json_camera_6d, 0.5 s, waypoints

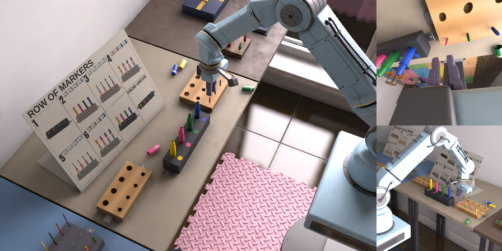R 71 -111 1491, 0 73 68, 53 -58 62, 14. Base. Camera 1207, 0 -61 -79
{"arm": {"position": [0.071, -0.111, 1.491], "rotation": [-0.850, -0.354, 0.389, 0.526, -0.579, 0.622], "gripper": 0.014}, "base": [0.000, 0.000, 0.000]}

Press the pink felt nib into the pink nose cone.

{"arm": {"position": [0.071, -0.105, 1.512], "rotation": [-0.896, -0.353, 0.270, 0.444, -0.706, 0.552], "gripper": 0.014}, "base": [0.000, 0.000, 0.000]}
